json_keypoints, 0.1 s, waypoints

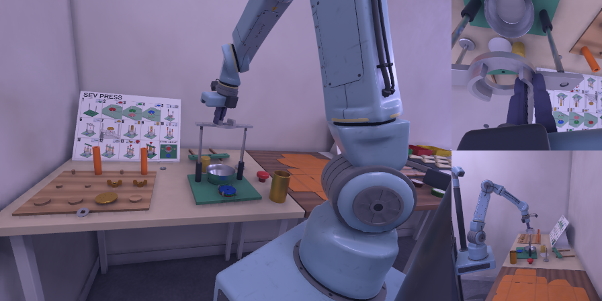R 503 -15 241, 26 -1 -97, -2 100 -1, 7. Base. Camera -34 405 351, 72 -62 -30, -62 -77 10
{"arm": {"points": [472.1, -14.1, 356.4, 503.5, -28.6, 240.7, 502.9, -1.4, 240.3]}, "base": [0.0, 0.0, 0.000]}

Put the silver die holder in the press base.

{"arm": {"points": [472.2, -13.5, 340.1, 503.6, -24.6, 224.3, 503.1, -4.6, 224.0]}, "base": [0.2, 0.6, 0.000]}
